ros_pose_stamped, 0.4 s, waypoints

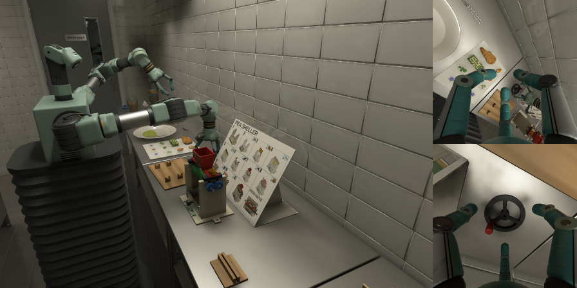R 625 -43 56, 0 0 -100, 2 100 0, 105, tips 0 -61 147, 53 30 146, -52 30 147. L 527 332 328, 56 -11 -82, 83 -2 56, 36, tips 0 26 147, 22 -13 147, -22 -13 146. Base. Camera 145 -1222 618, 37 85 -37, 91 -41 -2
right_pose: {position: {x: 0.6246, y: -0.0431, z: 0.0563}, orientation: {x: -0.008, y: -1.000, z: 0.002, w: 0.001}}
right_gripper: {position: 0.1054}
right_thumb: {thumb_x: 0.0000, thumb_y: -0.0610, thumb_z: 0.1470}
right_index: {index_x: 0.0525, index_y: 0.0303, index_z: 0.1464}
right_middle: {middle_x: -0.0524, middle_y: 0.0303, middle_z: 0.1466}
left_pose: {position: {x: 0.5273, y: 0.3319, z: 0.3278}, orientation: {x: 0.692, y: 0.658, z: 0.172, w: 0.243}}
left_gripper: {position: 0.0356}
left_thumb: {thumb_x: 0.0000, thumb_y: 0.0259, thumb_z: 0.1468}
left_index: {index_x: 0.0224, index_y: -0.0129, index_z: 0.1469}
left_middle: {middle_x: -0.0223, middle_y: -0.0127, middle_z: 0.1464}
base: {forward: 0.0000, left: 0.0000, turn_left: 0.000}

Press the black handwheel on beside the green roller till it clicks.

right_pose: {position: {x: 0.6247, y: -0.0437, z: 0.0225}, orientation: {x: -0.007, y: -1.000, z: 0.002, w: 0.001}}
right_gripper: {position: 0.1059}
right_thumb: {thumb_x: 0.0000, thumb_y: -0.0617, thumb_z: 0.1463}
right_index: {index_x: 0.0522, index_y: 0.0302, index_z: 0.1461}
right_middle: {middle_x: -0.0521, middle_y: 0.0305, middle_z: 0.1464}
left_pose: {position: {x: 0.5272, y: 0.3318, z: 0.3279}, orientation: {x: 0.692, y: 0.658, z: 0.173, w: 0.243}}
left_thumb: {thumb_x: 0.0000, thumb_y: 0.0251, thumb_z: 0.1469}
left_index: {index_x: 0.0225, index_y: -0.0129, index_z: 0.1468}
left_middle: {middle_x: -0.0224, middle_y: -0.0126, middle_z: 0.1463}
base: {forward: 0.0000, left: -0.0001, turn_left: 0.000}
